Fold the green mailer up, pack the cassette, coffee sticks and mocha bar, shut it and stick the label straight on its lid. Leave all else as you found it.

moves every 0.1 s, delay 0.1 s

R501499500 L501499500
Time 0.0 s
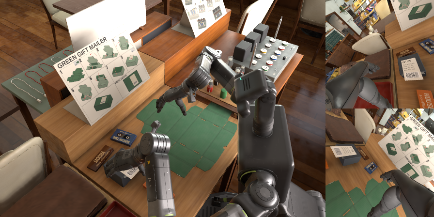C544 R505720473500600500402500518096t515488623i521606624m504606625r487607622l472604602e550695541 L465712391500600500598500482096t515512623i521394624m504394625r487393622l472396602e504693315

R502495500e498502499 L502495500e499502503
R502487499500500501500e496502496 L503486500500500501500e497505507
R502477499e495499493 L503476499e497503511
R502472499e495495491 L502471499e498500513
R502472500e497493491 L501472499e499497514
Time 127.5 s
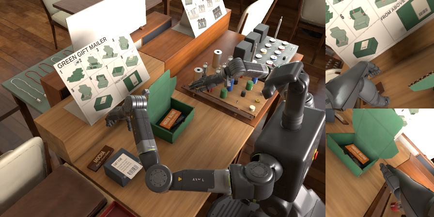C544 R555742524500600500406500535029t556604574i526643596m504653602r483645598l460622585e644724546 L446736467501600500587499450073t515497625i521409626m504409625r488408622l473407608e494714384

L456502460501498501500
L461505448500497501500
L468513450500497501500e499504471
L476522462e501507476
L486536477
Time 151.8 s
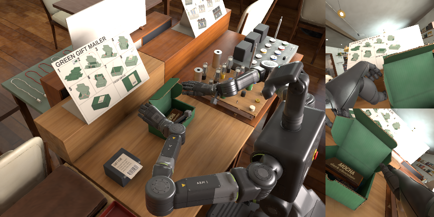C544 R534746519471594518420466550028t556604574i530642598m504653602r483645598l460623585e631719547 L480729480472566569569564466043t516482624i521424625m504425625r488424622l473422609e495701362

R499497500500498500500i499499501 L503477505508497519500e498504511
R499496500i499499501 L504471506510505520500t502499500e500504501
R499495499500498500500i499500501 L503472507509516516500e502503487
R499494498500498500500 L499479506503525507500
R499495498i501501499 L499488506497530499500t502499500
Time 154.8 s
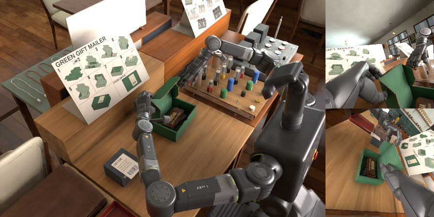C544 R536731536500600500418500442029t556604574i527644597m504653603r483645598l460623585e628705547 L482719486522564573528568432043t515482624i521425625m504425625r488424622l473422609e495705359

hold
hold
L502501500
L503502499t502498500
Rm501503496 L504502499502497498500
L505502500504494495500t502499500
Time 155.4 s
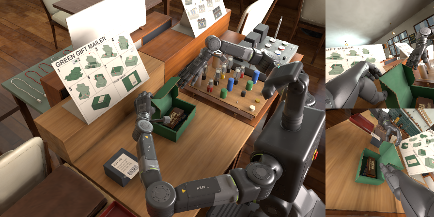C544 R536731536500600500418500442029t556604574i527644597m505653602r483645598l460623585e628705547 L482720486522564574529568432042t515482624i521424625m504425625r488424622l473422609e495705359

Rm500503496 L506502500505491493500
Rm499503496 L506502501506491492500
L506502501506491492500t502500500
Rm500503497 L505502501506492493500t502500500
Rm500502498 L504500501504494495500
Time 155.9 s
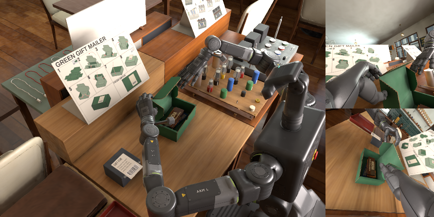C544 R536731536500600500418500442029t556604574i527644597m504653602r483645598l460623585e628705547 L484720487519556581543569442041t515481624i521425625m504425625r488424622l473422609e496710357

hold
Lt503501500i500499500
Li500499500
hold
Rm501502498 L503498500501499503500
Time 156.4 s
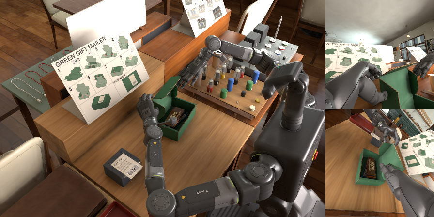C544 R536731536500600500418500442029t556604574i527644597m504654602r483645598l460623585e628705547 L484720487517552583549569447043t515482624i521424625m504425625r488424622l473422609e496712356

L504496500501496508500
Rm502502498 L505494500502494512500e500497500
Rm502502497 L506494500502494514500
Rm502501498 L506497500501494513500t503498500
L506502500498494510500
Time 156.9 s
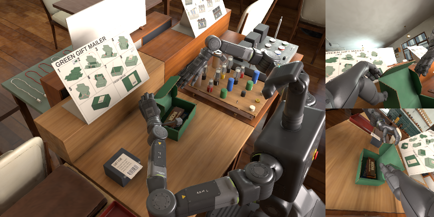C544 R536731536500600500418500442030t556604574i527644597m504654601r483645598l460623585e628705547 L485719487504552585541577451044t515484624i521424625m504425625r488424622l473422609e496711356

L505503500496492505500
L505502501494490500500t502498501
Rm500501499 L506500501493488496500t501499501
L506499501492487495500i500503500
L505499501493489496500t502500500
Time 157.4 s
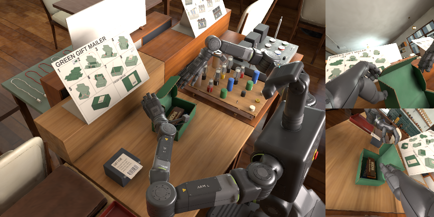C544 R536731536500600500418500442030t556604574i527644597m505654601r483645598l460623585e628705547 L486720487489559580546574452043t515481625i521422626m504425625r488424622l473422609e495703358

hold
Rm500501500 L503500500i500504500
hold
Li500504499
Rm499502498 Li499505499
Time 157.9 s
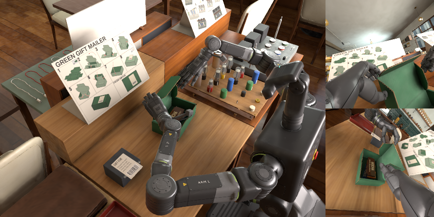C544 R536731536500600500419500442029t556604574i527644597m505654602r483645598l460623585e628705547 L487720487485563576551571452043t515482625i521423626m504425625r488424622l473422609e495698361

Rm499501498
R502500502500497500500 L505502497502500502500e500503499
R503503505500493500500 L513505493505501506500t503499499
R508507505500492500500m498502497 L520508489508503511500
R512510500 L523510487510504513500i500505499
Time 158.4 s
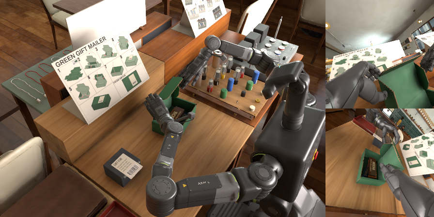C544 R537732538500600500422500437028t556604574i527644597m505651605r483645598l460623585e627705547 L490720485483559579547575454043t515482624i521423625m504425625r488424622l473422609e495699360

R516511496m498504495 L523511487511505514500i500506500
R517513493 L523513487511505514500
R516513494m499504494e517504502 L521515488510505514500e505527492
R513513495m500504493e515503501 L519516490509505512500i500508499
R510512496m500504493 L516515492508505511500t503499501
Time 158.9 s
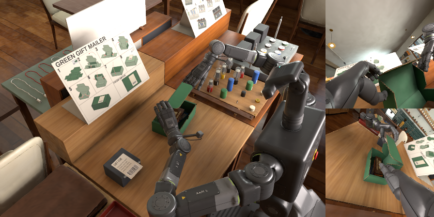C544 R544738536500600500424500436028t556604574i527644597m503651605r483645598l460623585e634709548 L499725480477540589525590465043t515482624i521422626m504425625r488424622l473422609e497714354

R509512496m500504493 L514515493507504510500
R509513497m500505492 L513516493507504511500i500508499
R509514498m500506490 L513518493507504512500t502499500i500508499
R508515498m500506489 L513520493507505513500
R507516498m500507488 L513520493507505513500
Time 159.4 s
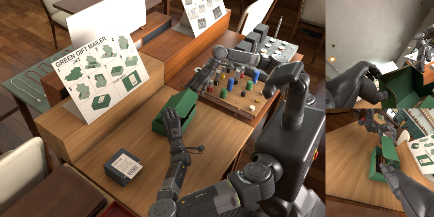C544 R548745535500600500424500436029t556604574i527644597m504653603r483645598l460623585e640711548 L505732477477525594505597475042t516482625i521425625m504425625r488424622l473422609e499722353

R506512498m500507488 L511516494506505510500
Rm500504491 L507509497i500505499
R501500498m501503494 L503503499501501502500i500504499
Rm501502496 L501500499t501498500
Rm501502498 Li500503500
